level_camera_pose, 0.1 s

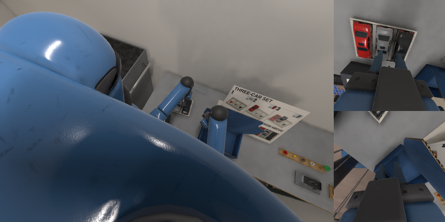R 239 729 213, 4 100 8, 82 -8 57, 27. L 113 797 402, 0 100 0, 95 -1 -33, 37. Base. Camera 887, 0 93 38, 100 0 0
R560682303504600508582492557027 L528699350500600500595499467037 B500500500

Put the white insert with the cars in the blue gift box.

R550683314503600506595495532027 L515699355500600500595500467028
